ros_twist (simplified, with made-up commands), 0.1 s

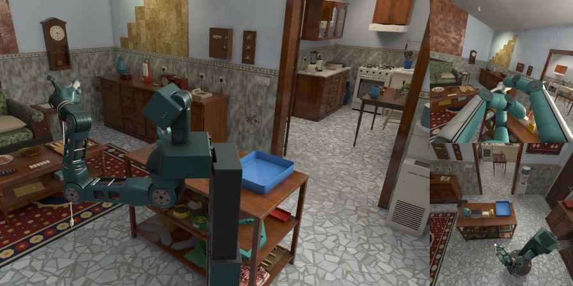R 453 -296 765, 7 -97 25, -96 -13 -25, 20, tips 0 30 107, 11 6 149, -11 6 150. Base. Camera -5 930 1040, -7 -92 -39, -100 7 3

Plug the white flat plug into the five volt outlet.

twist: {linear: {x: 0.000, y: 0.000, z: 0.000}, angular: {x: 0.00, y: 0.00, z: 0.00}}
gripper: {position: 0.023}
thumb: {thumb_x: 0.000, thumb_y: 0.000, thumb_z: 0.000}
index: {index_x: 0.000, index_y: 0.000, index_z: 0.000}
middle: {middle_x: 0.000, middle_y: 0.000, middle_z: 0.000}
cmd_vel: {linear: {x: 0.032, y: 0.000}, angular: {z: -0.02}}
